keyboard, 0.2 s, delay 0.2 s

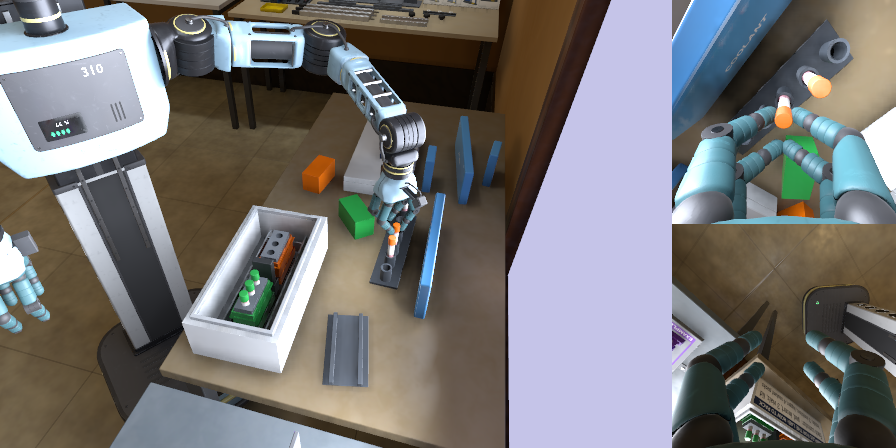R -466 545 427, 0 100 0, -56 0 83, 41, tips 19 -29 131, 19 29 131, -19 29 131, -19 -29 131. L 121 651 737, 0 100 0, -89 0 -46, 10, tips 18 13 130, 19 -13 131, -19 -7 128, -19 5 127. Base. Camera 735, 0 66 75, 100 0 0

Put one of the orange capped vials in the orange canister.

L> a1 r23 x10
